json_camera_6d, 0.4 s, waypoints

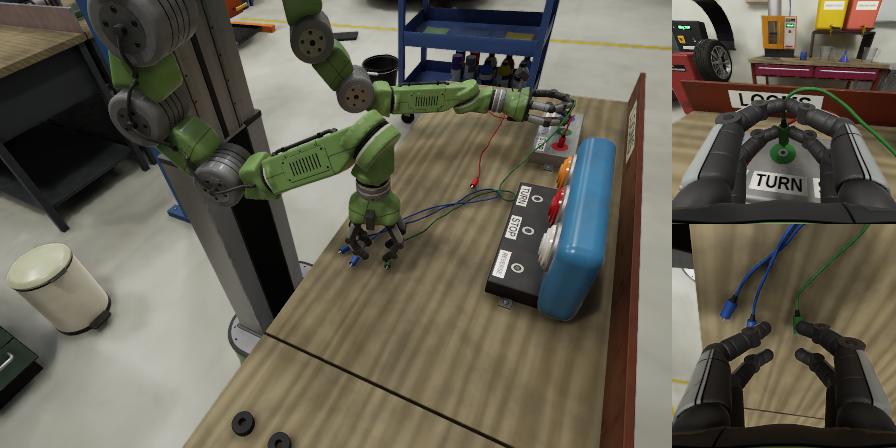R 82 49 807, 11 72 69, 97 8 -24, 26, tips 18 -21 147, 18 21 146, -18 21 146, -18 -21 146. L 582 -287 1009, 92 23 -31, -38 67 -64, 0, tips 18 8 143, 18 -5 142, -18 -11 144, -18 11 144. Base. Camera 1513, -11 -72 -69
{"right": {"position": [0.082, 0.049, 0.807], "rotation": [0.223, -0.692, 0.687, 0.969, 0.079, -0.235], "gripper": 0.026, "thumb": [0.018, -0.021, 0.147], "index": [0.018, 0.021, 0.146], "middle": [-0.018, 0.021, 0.146], "ring": [-0.018, -0.021, 0.146]}, "left": {"position": [0.582, -0.287, 1.009], "rotation": [-0.061, -0.706, -0.706, -0.377, 0.671, -0.638], "gripper": 0.000, "thumb": [0.018, 0.008, 0.143], "index": [0.018, -0.005, 0.142], "middle": [-0.018, -0.011, 0.144], "ring": [-0.018, 0.011, 0.144]}, "base": [0.000, 0.000, 0.000]}

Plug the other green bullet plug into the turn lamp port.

{"right": {"position": [0.107, 0.048, 0.834], "rotation": [0.171, -0.694, 0.700, 0.980, 0.045, -0.195], "gripper": 0.026, "thumb": [0.018, -0.021, 0.147], "index": [0.018, 0.021, 0.147], "middle": [-0.018, 0.021, 0.147], "ring": [-0.018, -0.021, 0.147]}, "left": {"position": [0.587, -0.276, 1.017], "rotation": [-0.063, -0.693, -0.718, -0.376, 0.683, -0.626], "gripper": 0.000, "thumb": [0.018, -0.016, 0.128], "index": [0.018, 0.026, 0.119], "middle": [-0.018, 0.027, 0.118], "ring": [-0.018, -0.027, 0.118]}, "base": [0.000, 0.000, 0.000]}
